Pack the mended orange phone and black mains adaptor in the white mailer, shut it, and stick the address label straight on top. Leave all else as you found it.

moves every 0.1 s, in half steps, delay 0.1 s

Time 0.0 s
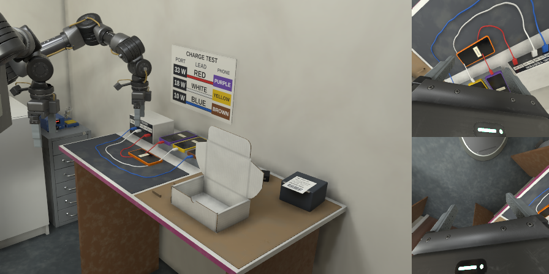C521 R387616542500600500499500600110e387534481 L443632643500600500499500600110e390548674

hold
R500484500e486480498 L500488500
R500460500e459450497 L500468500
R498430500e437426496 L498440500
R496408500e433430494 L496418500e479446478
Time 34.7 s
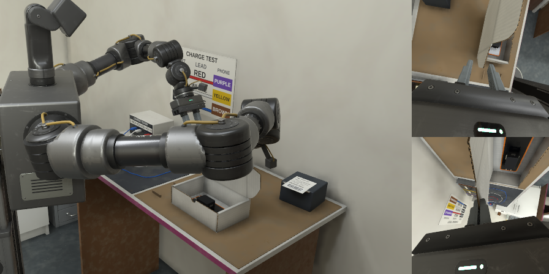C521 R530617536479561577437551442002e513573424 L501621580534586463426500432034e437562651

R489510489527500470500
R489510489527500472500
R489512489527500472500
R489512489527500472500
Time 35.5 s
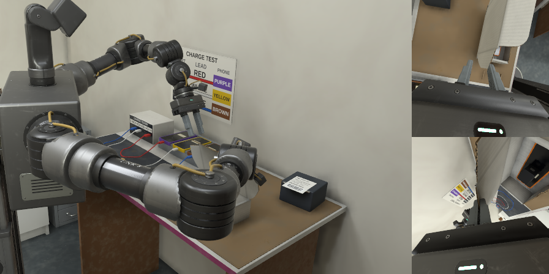C521 R525620531500530595469590471002e505591405 L501621580534586463426500432034e437562652

R491514493527498472500
R496512497527498472500
R498512498527500472500
R498510500525500473500
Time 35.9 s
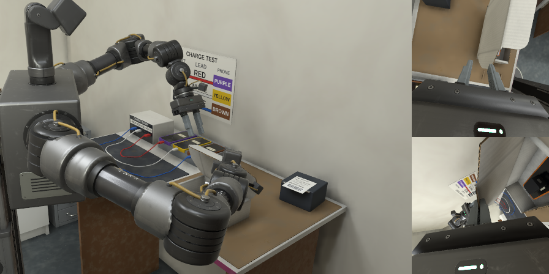C521 R524622530504514599485598487002e502600402 L501621580534586463426500432034e437562652

R500510500525500473500
R500510500525500473500
R500512500527500470500
R502510502527500470500
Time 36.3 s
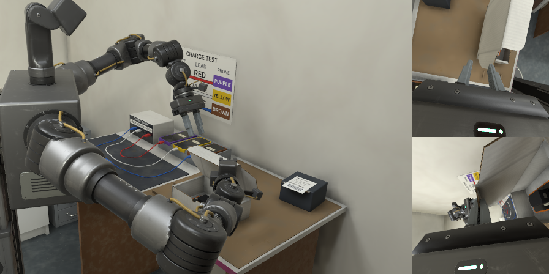C521 R524624530504495600505600504002e501609403 L501621580534586463426500432034e437562652

R502510502527500472500
R502510502525500473528e505538526
R500508502516500482500e504524518
hold
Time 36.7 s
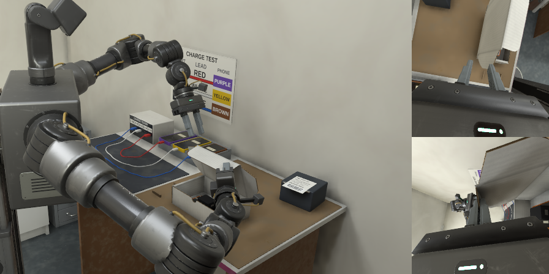C521 R524625530501476597525594523014e501617407 L501621580534586463426500432034e437562652

hold
hold
hold
hold
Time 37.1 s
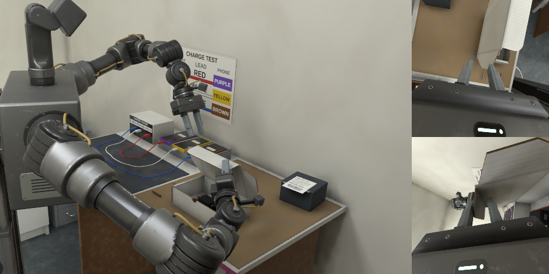C521 R524626530501476597525594523031e501617407 L501621580534586463426500432034e437562651

hold
R499506478
R500512454
R503514441497500494500
R503512443493498489500
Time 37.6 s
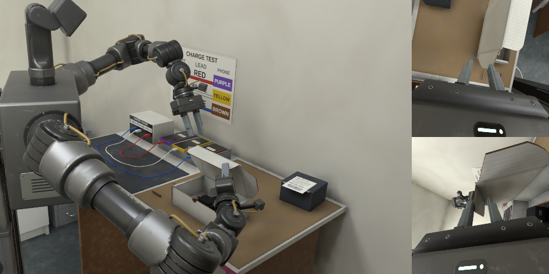C521 R524627523501476597527594523030e498616402 L501621580534586463426500432034e437562652

R508502467487494479500
R509492491483490474500
R511486505480488470500
R511488507480490468500
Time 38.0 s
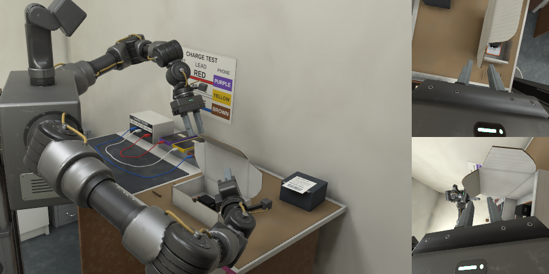C521 R526626519491490599544589513030e498609399 L501621580534586463426500432034e437562652

R511488505480490468500
R512488502480490468500
R512488502482490468500
R513490504482490468500
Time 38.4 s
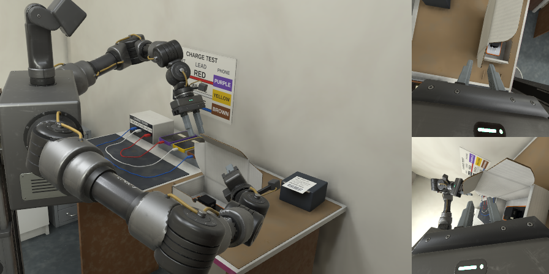C521 R528624520484504599561579506030e501600400 L501621580534586463426500432034e437562651

R513490504480490470500
R512488502480490470500e514444512
R512488502480490468500
R514488502480490468503
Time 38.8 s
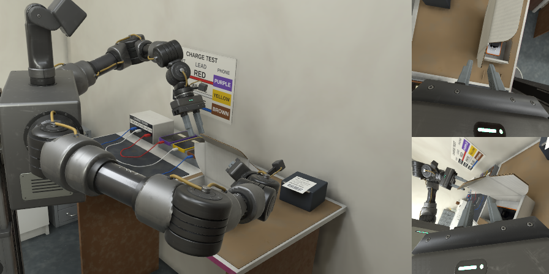C521 R531622520480522596577564501030e504589403 L501621580534586463426500432034e437562651

R515492504480488470500
R515492504482484472500
R515496504485480474500
R515496506485478474500
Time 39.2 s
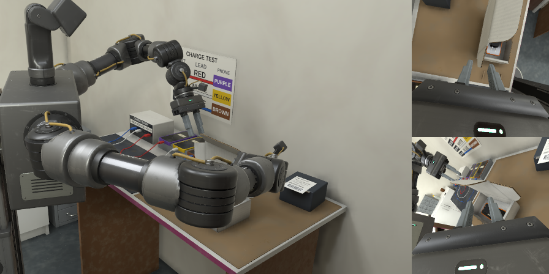C521 R535621521475539588589545505033e507580409 L501621580534586463426500432034e437562651

R515498508485476476500
R515500508487476477500
R517502506487474477500
R517500506487472477500
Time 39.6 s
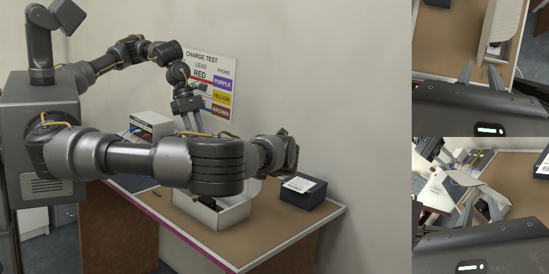C521 R538621522469551580593532516033e511571419 L501621580534586463426500432034e437562651

R517500506485472478500
R517500506485472478500
R519500506487472477500
R519502506487472477500
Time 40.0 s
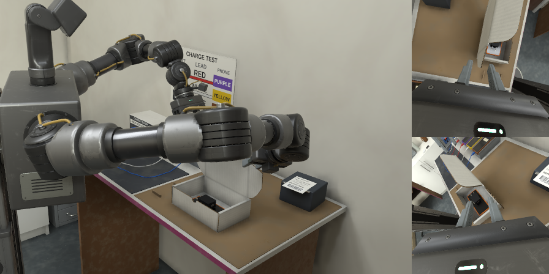C521 R542620523462563568592519533033e513561433 L501621580534586463426500432034e437562651

R519502506487474477500
R519500506487474477500
R521500505485472478500
R521500505485472478500
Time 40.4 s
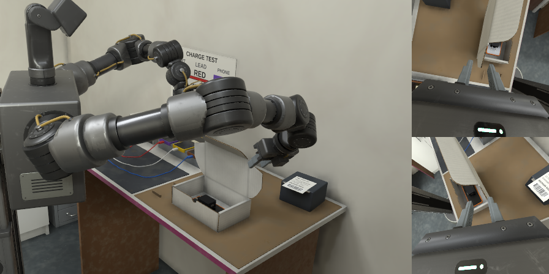C521 R546621525462577551585507552033e513553448 L501621580534587463426500432034e437562651

R521500505487474477500
R519502506487476479500e492484565
R515500504490478483500e495492555
R510500503492484487500e495494541
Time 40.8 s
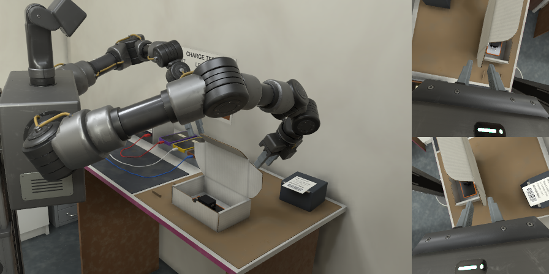C521 R550621526465585540577501564033e512549461 L501621580534586463426500432034e437562651

R506500501
hold
hold
R498500496503498496500 L497498494504500498500
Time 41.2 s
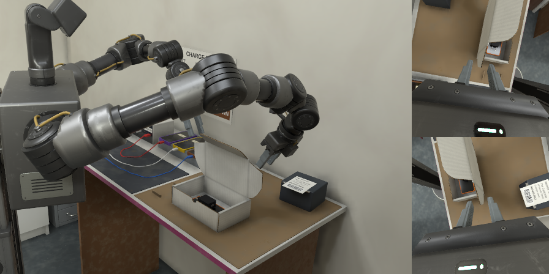C521 R551621526466586537574500567033e511548464 L501621580534586463426500432034e437562651

R495500495507496491500 L495500491507500493500
R492506497509498491500 L496508486509500491500
R488516503507498491500e504510471 L502518486507498493500
R487528512 L510528485
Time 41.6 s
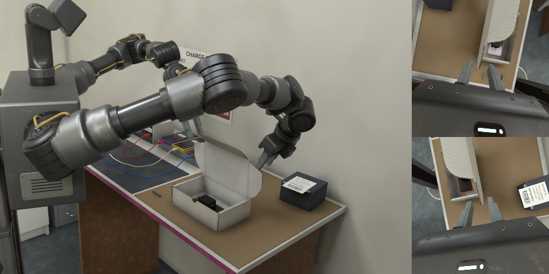C521 R549622525471586541573492568033e511548458 L500622577539586468427508432034e439562650

R488536518 L517536488
R490536517 L517534490
R490530515 L513530490
R493518507 L507516491
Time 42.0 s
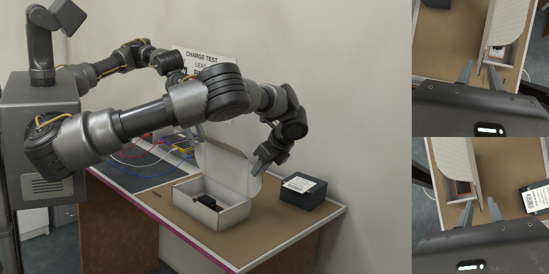C521 R547630529471587541572492569033e513552458 L504630575539587468427508432034e443566648

hold
R498498500
L498500500
hold
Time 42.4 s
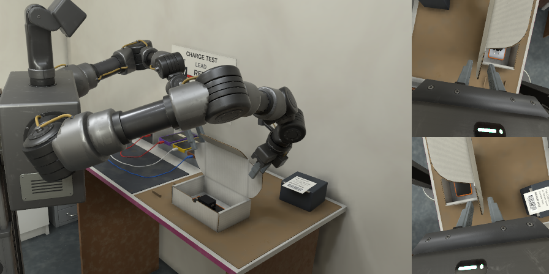C521 R546630529471587541572491568033e513552458 L504630574539586468427508432034e443567647

hold
R500500498500500500467 L500500500500500500466
hold
R500500500
hold
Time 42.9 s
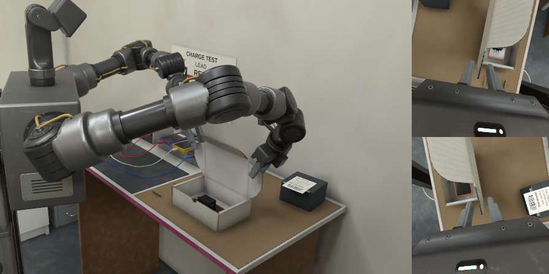C521 R546630529471587541572491568019e513552458 L504630574539586468427508432007e443567647

hold
hold
R500500500500504500500 L500500500500498500500
R498500498500516502500e505510473 L498500498498486500500
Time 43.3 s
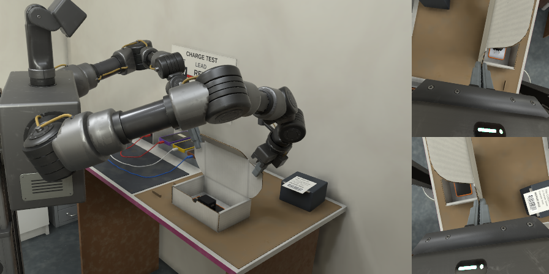C521 R546630529471587541573492568002e513552458 L504630575539586469427508432002e443567647

R496500497500530502500 L495500495498470498500
R493500495502538504500 L495500493496462499500
R493500493502540504500 L495500491496462500500
R493500495500538504500 L497500492496462500500
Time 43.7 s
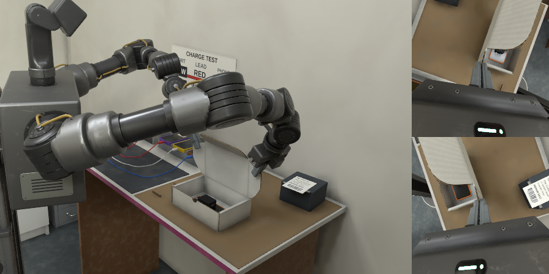C521 R545630529480586547586492551002e514555447 L503630574546586476443507418002e446565644

R494500499500538504500 L497500494496460500500e524472463
R492500499500540504500 L497500494496460500500
R492500499500540504500 L499500492498462500500e524458453
R492500499500538504500 L499500492498462500500e523448445
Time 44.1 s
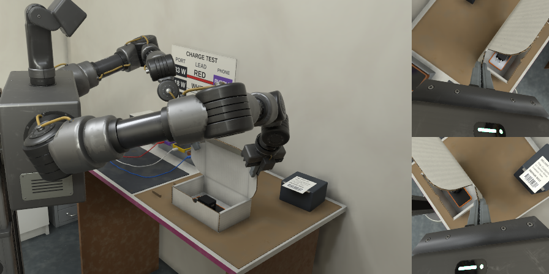C521 R544630528492585552597494525002e513557439 L503630572551585487469505405002e451558636

R492498499500538504500 L499500490496460502500e520440437
R492498499500538504500 L501500490496460502500e520442431
R490498501500538502500 L499500492498460502500e517444427
R490498503500538502500 L501500492498462502500e515448426
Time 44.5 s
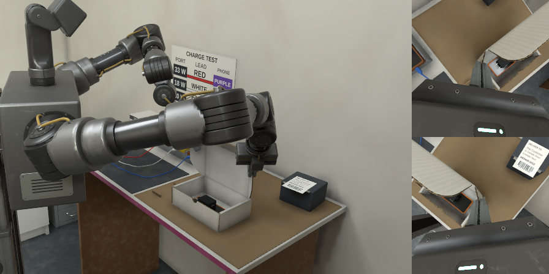C521 R542630528505585552600496496002e513557435 L503630570553585501497503400002e455546622

R490498503500538504500 L501500492498460502500e515460430
R493498505500538504500 L501500492496460502500e509460428
R493500505500538502500 L503500492496462502500e507466431
R493498505500538502500 L503500494498462502500e508472433
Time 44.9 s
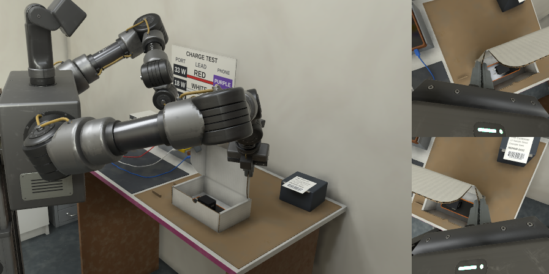C521 R541630529518585549595498469002e513556437 L503630569550585514525501403002e457538607

R493498507500540502500 L503500494498460502500e505474429
R493498507498538502500 L503500494498462502500
R493500507498538502500 L505500493498462502500e507492445
R493500507498540502500 L505500493498462502500e502486437
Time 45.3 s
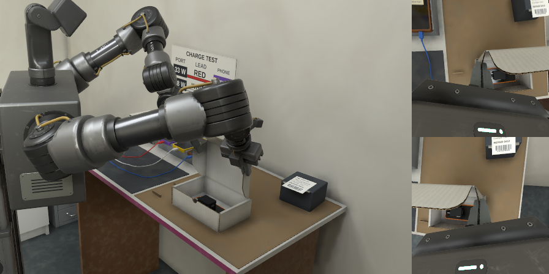C521 R539630530529586542582499443002e513553443 L504630567544586526551500414002e459534594

R493500509500536502525 L505500493496466500524
R493500507505512509500 L507500491491488495500e495494495
R491498509510486517537 L509500489485512492537e489496540
R487498510515472520500 L509498489480526488500e486498566
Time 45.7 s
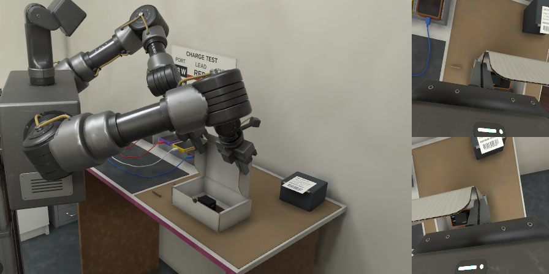C521 R538630531532587538572504430009e513553445 L506630566540587529564496424016e458532591

R487496508516470518540 L506496487480530484533
R485494508516472518500 L504494487480530484500
R485494506519472520529 L502494486480528484522
R485492506519474522500 L504490483476524483500
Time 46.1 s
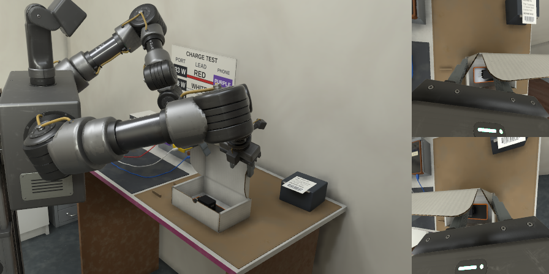C521 R535629533511585552583521448064e514559436 L507629563553585508546479414063e455534606

R482488504519478524521 L504490481474522483521
R480486504519480524500 L502486482474520483500
R482484502519482526522 L500484482474518483522
R484480502520488530500 L502480482470512484500
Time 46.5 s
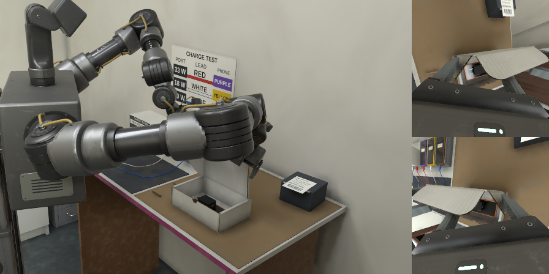C521 R532627533489577563584541465099e514565431 L507627559562577484529459414099e451541623

R486480502518494532500 L502480486466506484500e475550578
R488478503516496532500 L502476488464504486500
R490476503514496532500 L501474492464504488500
R499480506506502535500 L504478501465498496500
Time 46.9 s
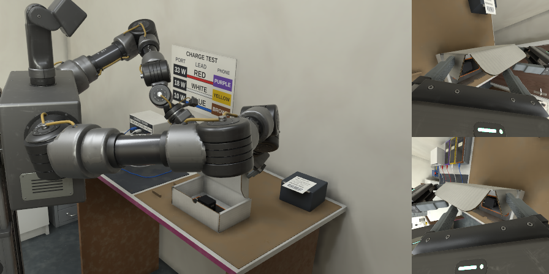C521 R529622534470564571574563475110e515571429 L508622557568564465520437425110e446552639

R505486509497506537500 L507486507465494506500
R509490511491508537500 L509490509463492511500
R509492511489508538496 L509492511461494513496
R510496513484506534500 L511496511466494518500
